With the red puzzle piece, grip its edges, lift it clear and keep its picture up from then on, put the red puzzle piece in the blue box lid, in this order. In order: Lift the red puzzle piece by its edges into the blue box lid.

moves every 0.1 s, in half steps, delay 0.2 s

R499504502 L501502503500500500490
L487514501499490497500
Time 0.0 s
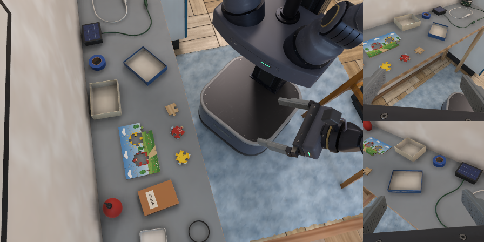C566 R480668451449559437421499562110e579599495 L551666322427550547552494585110e628603355

L463532500499476493481
L445544503499466491500
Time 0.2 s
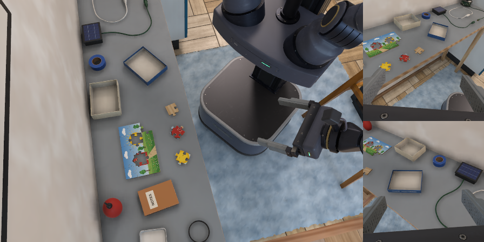C566 R479668451449559437421499562110e578599495 L550667322427551545549494587110e628603356

L440544508500462489481
L441542512500462489500
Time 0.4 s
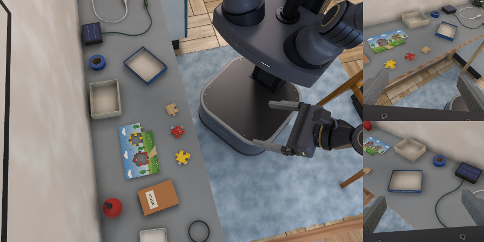C566 R479668451449559437421499562110e578599495 L543673322423554534535492593084e627602357

R501502503 L442538515498462490491
L441536517498462490500
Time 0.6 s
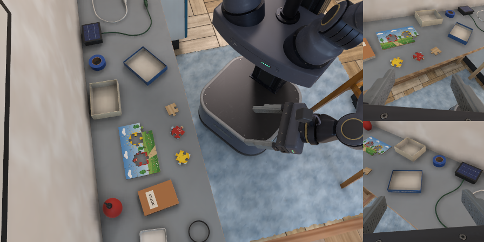C566 R479668451449559437421498562110e578599495 L536677324421557523522491597074e626601358

L441534521500460489490
L442534524500462489500
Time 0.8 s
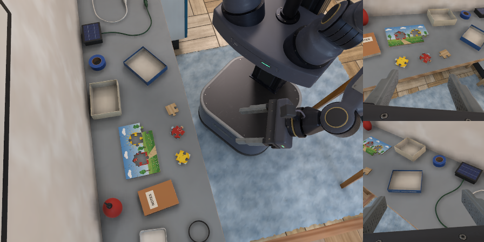C566 R480668451449559437421498562110e579600495 L532679325421559514511491599072e624600359

L444532526498462488491
L445530529498462490500
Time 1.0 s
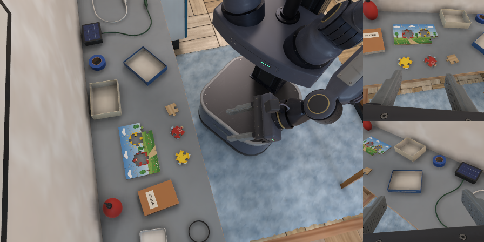C566 R480668451449559437421498562110e579600495 L524684328423563501493490599055e621600360

L448530532499462491500
L452530532499464491500
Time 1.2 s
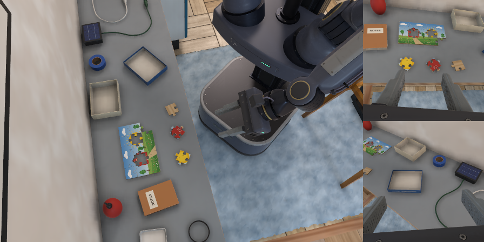C566 R480668451449559437421498562110e579600495 L519686330425566493483491598053e617599361

L457530530499466491500
L460530529499468491500
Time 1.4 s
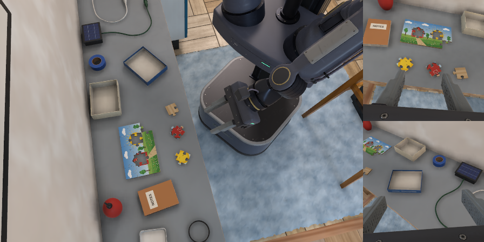C566 R480668451449559437422498562110e579600495 L513689334430569481467492594053e610598364

L462534530499466491500
L464538529498466490500
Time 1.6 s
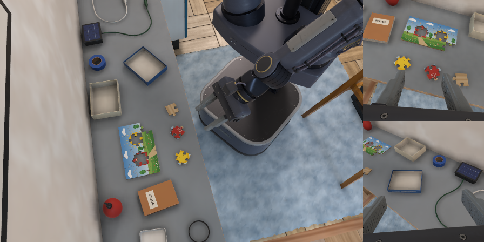C566 R479668451449559437422498562110e579600495 L508692337435571473455493589053e600597371

L466542529498466490500
L469544528498466490500e371556700
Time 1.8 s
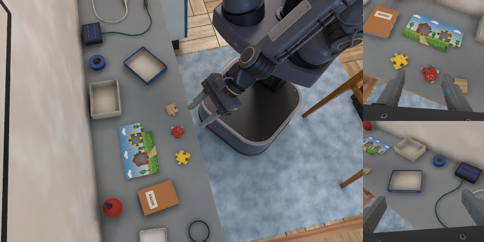C566 R479668451449559437422498562110e579600495 L505695339440573467447495584053e588597384

L477550523497470492500
L487560516499472493500
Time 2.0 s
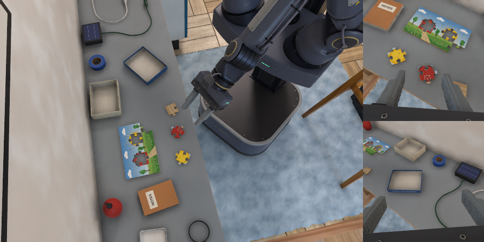C566 R479668451449559437422499562110e579600494 L502700342447575460436497577053e574602403

L495546507500482496500
hold
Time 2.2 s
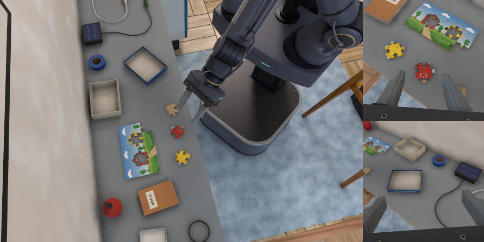C566 R479668451449559437422499562110e579600494 L500707344455576453427500569053e564612417

L503506497500498500500
L505504498
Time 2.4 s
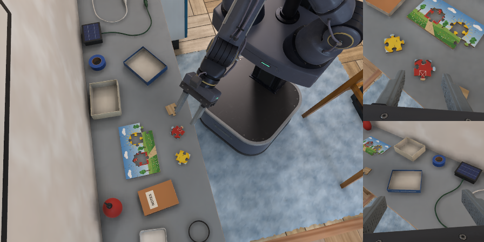C566 R479668451449559437421499562110e579600495 L499708345456576452427500568053e561615421

hold
hold
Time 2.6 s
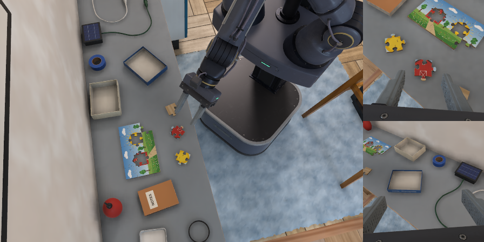C566 R479668451449559437421499562110e579600495 L499708344456576452426500568053e561616421

hold
L503504499
L504506500
L504506500
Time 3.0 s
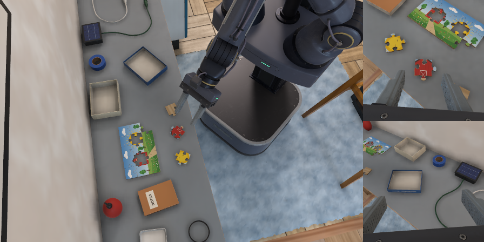C566 R479668451449559437421499562110e579600495 L499708344456576452426500568053e561616421

hold
hold
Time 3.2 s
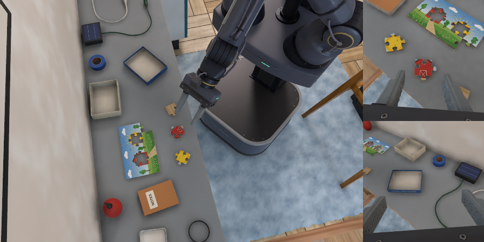C566 R479668451449559437421499562110e579600495 L500709345456576452426500568053e561615421

L500506496
L484522480
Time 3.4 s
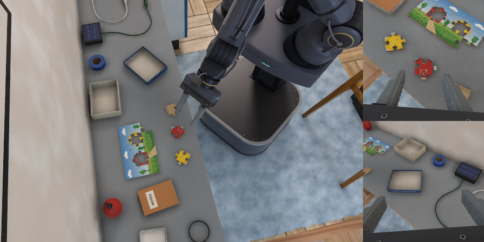C566 R479668451449559437421499562110e579600495 L500709344456576452426500568053e561615421

L468540463
R501502498 L463548459
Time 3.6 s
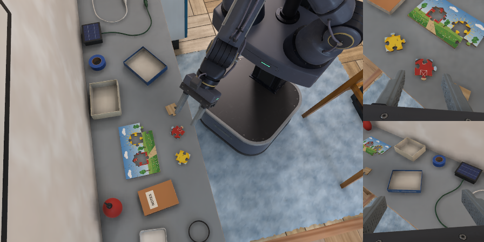C566 R479668451449559437421499562110e579600495 L497711342456576452426500568053e559617418

L470548464
L480540476
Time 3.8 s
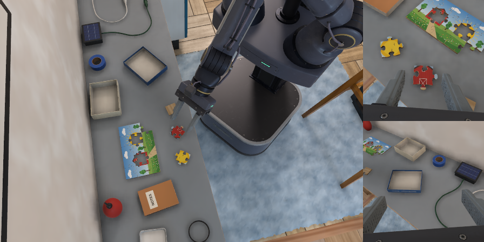C566 R479668451449559437421499562110e579600495 L494715338457576452426500568053e555621414

L488530486
L496516494
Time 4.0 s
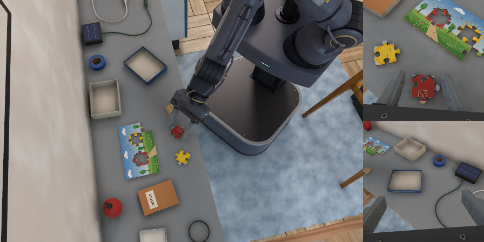C566 R479668451449559437421499562110e579600495 L491720335457576452426500568053e552624409

hold
L504502500
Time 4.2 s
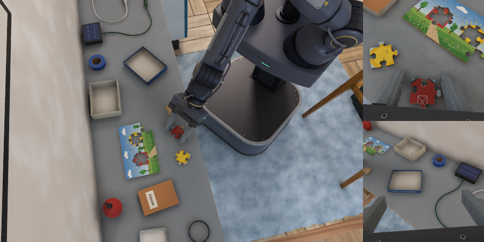C566 R479668451449559437421499562110e579600495 L490722335456576452426500568053e551625407

L504502500500500500460
L503502499500500500460
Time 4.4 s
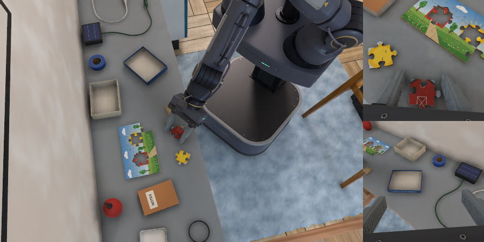C566 R479668451449559437421499562110e579600495 L490722335456576452426500568053e551625407

L503502499500500500460
L504502500500500500460
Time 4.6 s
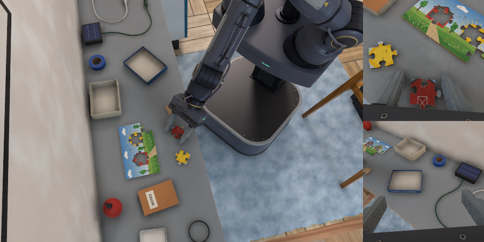C566 R479668451449559437421499562110e579600495 L490722335456576452426500568040e551625407

L504502500500500500465
hold
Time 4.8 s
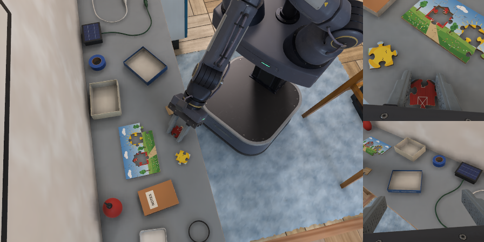C566 R479668451449559437421499562110e579600495 L490722335457576452426500568034e551625408

hold
hold
hold
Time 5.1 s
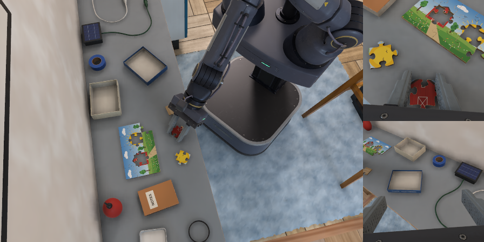C566 R479668451449559437421499562110e579600495 L490722335457576452426500568034e551625408

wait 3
L502500501
hold
hold
L504502500
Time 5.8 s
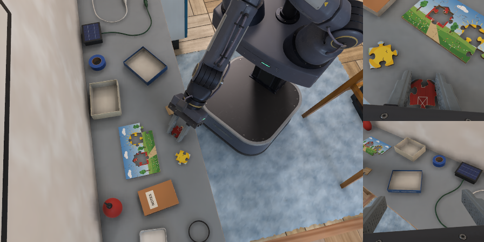C566 R479668451449559437421499562110e579600495 L490722335457576452426500568034e550625408

hold
L503498499
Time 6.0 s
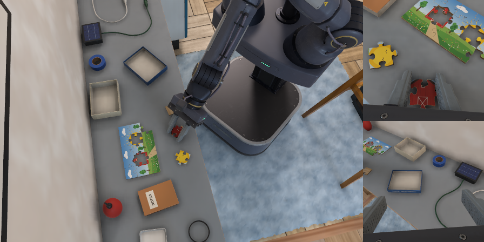C566 R479668451449559437421499562110e579600495 L490722335457576452426501568034e551625408

L502476501
L500452504
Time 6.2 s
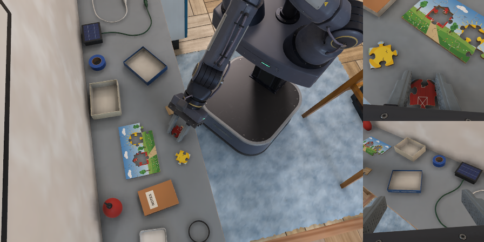C566 R479668451449559437421499562110e579600495 L490721335457576452426500568034e551625408

L494434524499508502500
L485430546499516502500
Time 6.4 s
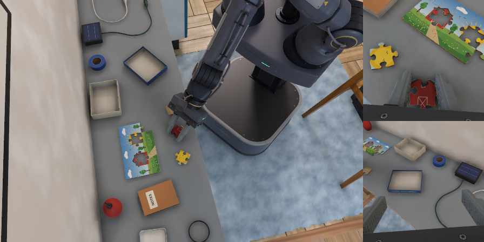C566 R479668451449559437421499562110e579600495 L490718335456576452426500568034e551624413

L474448567500518500500
L467470586500520500500
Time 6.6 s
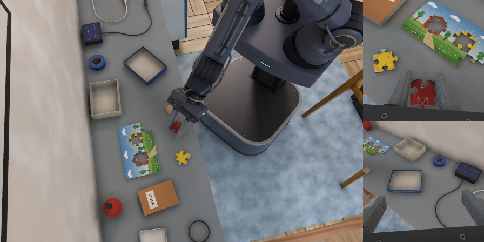C566 R479668451449559437421499562110e579600495 L488708340453576455431500572034e555621417

L463486595499522502500
L461496599501522503500
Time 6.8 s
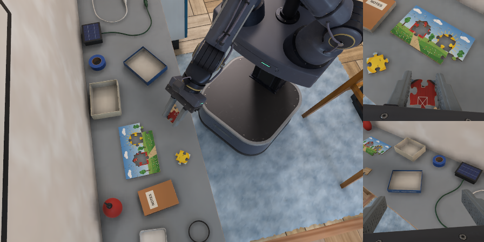C566 R479668451449559437421499562110e579600495 L486705346451576457434500575034e558620423

L460502601499522502500
L460506601500522500500
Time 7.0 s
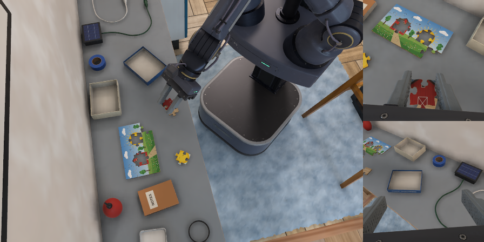C566 R479668451449559437421499562110e579600495 L482704357447576461441500580034e560620427

L461508599500522500500
L462512597501522503500
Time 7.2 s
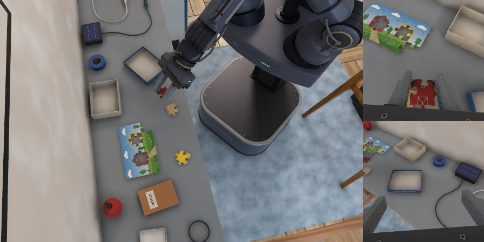C566 R479668451449559437421499562110e579600495 L477704368444575465447500585034e561621432

L464516598501522503500
L465520596499522502500
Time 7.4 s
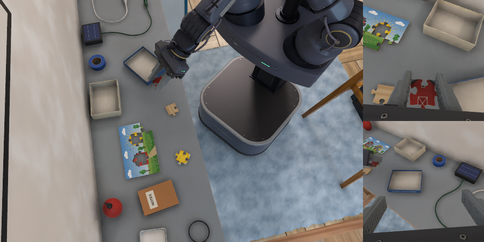C566 R479668451449559437421499562110e579600495 L473705378442576470454500589034e561622435

L468528588500520500500
L472530573502516501500
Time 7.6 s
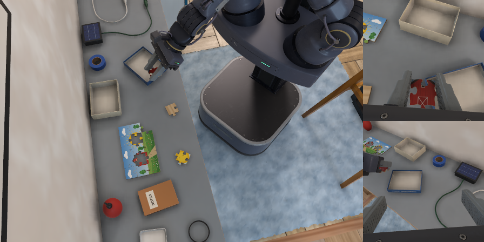C566 R479668451449559437421499562110e579600495 L469707388439575475462500592034e562624438

L484522543502510501500
hold
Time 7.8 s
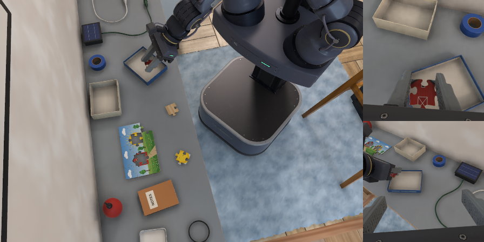C566 R479668451449559437421499562110e579600495 L465710398437575479468500595034e561626440

L502502501
hold
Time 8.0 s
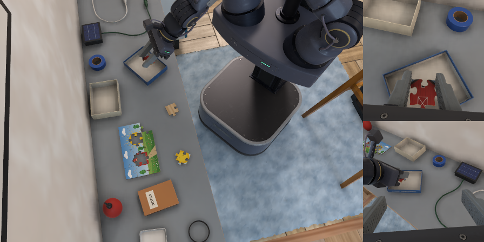C566 R479668451449559437421499562110e579600495 L464711401437575481471500596034e560627440

hold
hold
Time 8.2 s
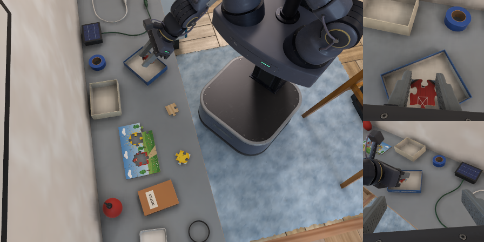C566 R479668451449559437421499562110e579600495 L464711401437575481471499596034e560627440

hold
L501500498
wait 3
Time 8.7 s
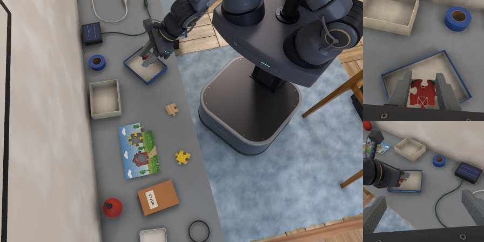C566 R479668451449559437421499562110e579600495 L463711401437575481471499596034e560627440

L499518502497500501500
L497532503
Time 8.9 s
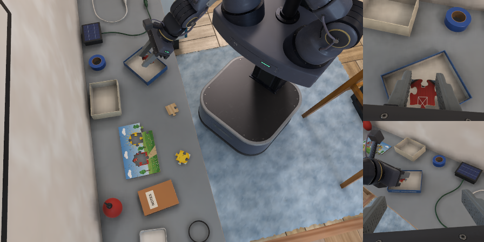C566 R479668451449559437421499562110e579600495 L463711401436575481471499596034e560627440

L497538503
L500534500
